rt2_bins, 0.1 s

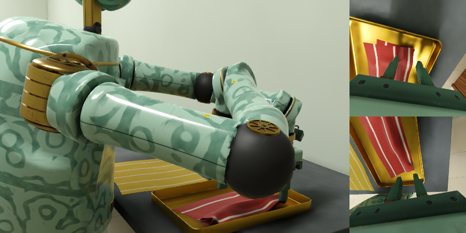R 390 -75 115, -8 18 -98, 41 -89 -20, 29. L 557 33 40, 0 1 -100, 43 -90 -1, 44. Base. Camera 245 -825 400, 7 98 -20, 100 -6 3

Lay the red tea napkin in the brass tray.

0 128 128 128 128 128 128 189 128 128 127 128 128 128 153 128 128 128
